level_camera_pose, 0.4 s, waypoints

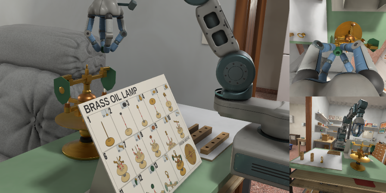R -119 162 1181, 0 100 0, -96 0 -29, 26, tips 0 -22 157, 22 0 157, 0 23 157, -23 0 157. Base. Camera 498, 1 26 96, 100 -4 0
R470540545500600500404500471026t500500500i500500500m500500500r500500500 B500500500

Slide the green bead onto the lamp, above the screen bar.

R459543532500600500404500471011t500509497i487500494m500485493r512500495
